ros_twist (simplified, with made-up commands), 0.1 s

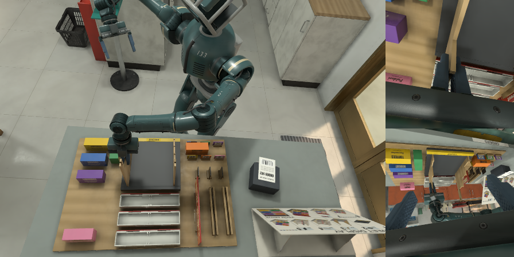R 387 -186 321, 11 69 -71, -99 16 0, 110. L 610 208 136, 16 22 -96, -81 58 0, 5. Base. Camera 721 672 1086, -39 -38 -84, -79 61 9

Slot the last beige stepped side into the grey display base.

right_twist: {linear: {x: 0.000, y: 0.000, z: 0.000}, angular: {x: 0.00, y: 0.00, z: 0.00}}
right_gripper: {position: 0.110}
left_twist: {linear: {x: 0.000, y: 0.000, z: 0.000}, angular: {x: 0.03, y: -0.02, z: 0.01}}
left_gripper: {position: 0.022}
cmd_vel: {linear: {x: 0.000, y: 0.000}, angular: {z: 0.00}}
